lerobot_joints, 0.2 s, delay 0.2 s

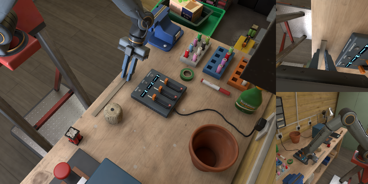R joints -39 37 110 -26 55 -32, 460 217 16, 0 -47 -88, 100 0 0, 20. Torso joints 672. Camera 869 -255 877, -31 43 -85, 82 57 -2
{"j1.pos": -38.8, "j2.pos": 36.6, "j3.pos": 109.9, "j4.pos": -26.3, "j5.pos": 54.9, "j6.pos": -31.9, "grip.pos": 16, "t1.pos": 672.4}

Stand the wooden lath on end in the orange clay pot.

{"j1.pos": -38.9, "j2.pos": 35.0, "j3.pos": 110.0, "j4.pos": -25.9, "j5.pos": 56.1, "j6.pos": -32.6, "grip.pos": 0, "t1.pos": 672.4}
